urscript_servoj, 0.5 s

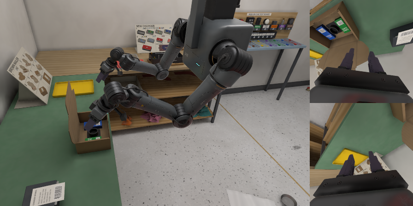R joints 11 18 -13 116 43 -95 12, 538 -325 1009, 52 -16 -84, 58 79 21, 44. L joints 24 -11 -2 103 21 -96 -52, 614 157 1047, 50 -23 -83, 55 83 10, 44. Torso joints 487. Base. Camera 578 874 1632, -27 -78 -56, -95 29 5
servoj([0.1890, 0.3176, -0.2192, 2.0196, 0.7471, -1.6518, 0.2177]) # right
rq_move(135) # right
servoj([0.4172, -0.1898, -0.0369, 1.7909, 0.3662, -1.6765, -0.9013]) # left
rq_move(136) # left
set_torso([0.487])
set_base([0.000, 0.000, 0.0000])

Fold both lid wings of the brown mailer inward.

servoj([0.2302, 0.1159, -0.0933, 2.0000, 0.5886, -1.6156, -0.1405]) # right
servoj([0.6363, -0.2528, 0.1605, 1.5579, 0.2075, -1.8157, -1.1879]) # left
set_base([0.000, 0.000, 0.0001])
